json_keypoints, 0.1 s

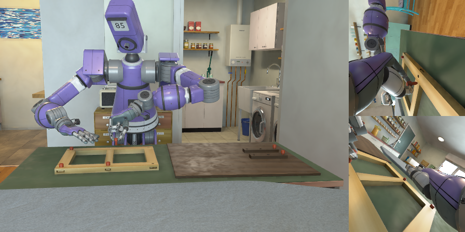R 561 -163 889, 36 30 -88, 68 57 47, 30, tips 55 104 74, 27 143 97, 4 153 102, -17 145 98. L 453 -52 923, 73 -11 -68, 17 99 2, 3, tips 15 -33 124, 16 -59 125, 7 -43 69, -10 -41 61. Base. Camera 1775 82 1243, -98 8 -17, 8 100 1
{"right": {"points": [518.0, -199.1, 994.8, 544.4, -176.7, 877.3, 578.0, -148.6, 900.7], "thumb": [55.5, 103.7, 74.4], "index": [26.5, 143.3, 96.8], "middle": [4.1, 153.3, 102.0], "ring": [-17.3, 144.9, 97.6]}, "left": {"points": [365.5, -39.2, 1003.7, 455.0, -40.6, 922.9, 451.1, -63.5, 922.4], "thumb": [15.3, -32.8, 124.1], "index": [16.2, -59.0, 125.2], "middle": [6.6, -43.4, 68.7], "ring": [-10.3, -41.2, 60.6]}, "base": [0.0, 0.0, 0.000]}

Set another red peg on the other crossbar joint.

{"right": {"points": [517.9, -199.0, 994.8, 544.2, -176.5, 877.3, 577.9, -148.4, 900.7], "middle": [4.4, 152.5, 102.5], "ring": [-17.3, 144.9, 97.5]}, "left": {"points": [361.1, -50.6, 998.7, 449.9, -59.7, 917.9, 445.2, -79.3, 917.4], "thumb": [15.5, -37.2, 123.2], "index": [16.6, -54.3, 123.7], "middle": [6.5, -43.2, 69.2], "ring": [-10.2, -41.3, 61.2]}, "base": [0.0, -0.1, 0.000]}
